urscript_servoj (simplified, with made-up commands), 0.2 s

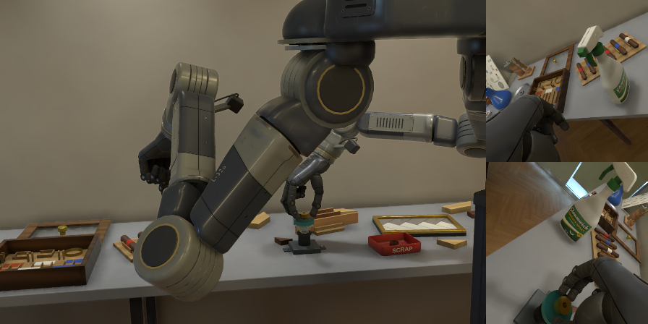R joints 51 60 -84 84 82 -63 -41, 508 -142 94, 0 0 -100, 39 92 0, 28, tips 15 25 124, 24 68 125, 6 68 125, -10 40 64, -22 40 57. L joints 67 47 -61 125 40 -100 26, 428 259 224, 0 0 -100, -100 0 0, 31, tips 15 -15 124, 15 -78 125, 7 -44 74, -10 -40 66, -21 -39 60. Torso joints 564. Base. Camera -469 762 487, 79 -58 -20, -60 -80 -3
right: servoj([0.8820, 1.0433, -1.4639, 1.4688, 1.4370, -1.0984, -0.7161])
right: rq_move(181)
right: set_thumb([0.015, 0.025, 0.124])
right: set_index([0.024, 0.068, 0.125])
right: set_middle([0.006, 0.068, 0.125])
right: set_ring([-0.010, 0.040, 0.064])
right: set_little([-0.022, 0.040, 0.057])
left: servoj([1.1635, 0.8174, -1.0726, 2.1852, 0.6979, -1.7517, 0.4491])
left: rq_move(173)
left: set_thumb([0.015, -0.015, 0.124])
left: set_index([0.015, -0.078, 0.125])
left: set_middle([0.007, -0.044, 0.074])
left: set_ring([-0.010, -0.040, 0.066])
left: set_little([-0.021, -0.039, 0.060])
set_torso([0.564])
set_base([0.000, 0.000, 0.0000])

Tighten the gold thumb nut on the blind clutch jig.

right: servoj([0.7355, 1.1008, -1.3988, 1.2350, 1.6751, -1.3165, -1.2323])
right: set_middle([0.006, 0.067, 0.125])
right: set_ring([-0.010, 0.040, 0.066])
right: set_little([-0.022, 0.040, 0.058])
left: servoj([1.1646, 0.8166, -1.0733, 2.1854, 0.6977, -1.7513, 0.4483])
left: set_thumb([0.015, -0.014, 0.124])
left: set_little([-0.021, -0.039, 0.059])
set_base([0.000, 0.000, -0.0002])
